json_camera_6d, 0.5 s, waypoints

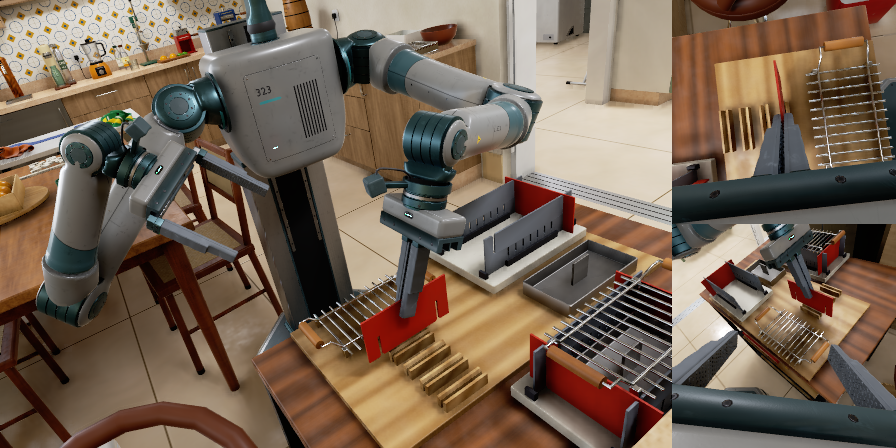R -149 -7 750, 88 43 17, -27 78 -57, 128. L 107 128 703, -11 94 31, -51 -32 80, 3. Camera 1332, -20 -86 -48
{"right": {"position": [-0.149, -0.007, 0.750], "rotation": [0.382, -0.457, -0.803, -0.267, 0.777, -0.569], "gripper": 0.128}, "left": {"position": [0.107, 0.128, 0.703], "rotation": [-0.852, 0.076, -0.518, -0.513, -0.324, 0.795], "gripper": 0.003}}

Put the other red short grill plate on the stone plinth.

{"right": {"position": [-0.149, -0.007, 0.750], "rotation": [0.381, -0.459, -0.803, -0.267, 0.776, -0.571], "gripper": 0.128}, "left": {"position": [0.094, 0.044, 0.665], "rotation": [-0.678, 0.143, -0.721, -0.734, -0.194, 0.651], "gripper": 0.000}}
